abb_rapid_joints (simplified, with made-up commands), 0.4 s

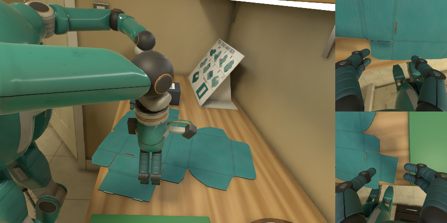R joints 91 72 -78 95 -74 72 -49, 511 -237 125, 8 24 -97, 0 -97 -24, 58, tips 0 -42 142, 12 33 133, -12 33 133. L joints 82 67 -71 112 -83 79 -37, 411 180 74, -7 -15 -99, -14 -98 15, 92, tips 0 55 147, 12 -54 148, -12 -54 148. Torso joints 478. Base. Camera 516 -632 466, 2 89 -46, 99 3 11
T_ROB_R: MoveAbsJ [91.0,72.0,-78.3,94.9,-74.1,71.7,-48.8], v10, fine, tool0;
T_ROB_R: g_MoveTo 58.3;
T_ROB_R: Set_thumb [0.0,-42.0,141.8];
T_ROB_R: Set_index [11.5,33.4,133.2];
T_ROB_R: Set_middle [-11.5,33.4,133.2];
T_ROB_L: MoveAbsJ [81.5,67.1,-70.8,112.1,-82.9,78.7,-36.8], v10, fine, tool0;
T_ROB_L: g_MoveTo 92.0;
T_ROB_L: Set_thumb [0.0,54.8,146.6];
T_ROB_L: Set_index [11.5,-54.3,147.5];
T_ROB_L: Set_middle [-11.5,-54.3,147.5];
Set_torso [478.4];
Set_base [0.0,0.0,0.0];

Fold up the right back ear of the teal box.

T_ROB_R: MoveAbsJ [91.1,72.0,-78.3,94.9,-74.1,71.8,-48.8], v10, fine, tool0;
T_ROB_R: g_MoveTo 47.0;
T_ROB_R: Set_thumb [0.0,-37.8,136.1];
T_ROB_R: Set_index [11.5,30.4,131.0];
T_ROB_R: Set_middle [-11.5,30.4,131.0];
T_ROB_L: MoveAbsJ [75.7,68.5,-72.1,111.4,-86.3,74.2,-41.0], v150, fine, tool0;
T_ROB_L: g_MoveTo 100.4;
T_ROB_L: Set_thumb [0.0,59.5,145.5];
T_ROB_L: Set_index [11.5,-58.4,146.5];
T_ROB_L: Set_middle [-11.5,-58.4,146.4];
Set_base [0.0,0.1,0.0];
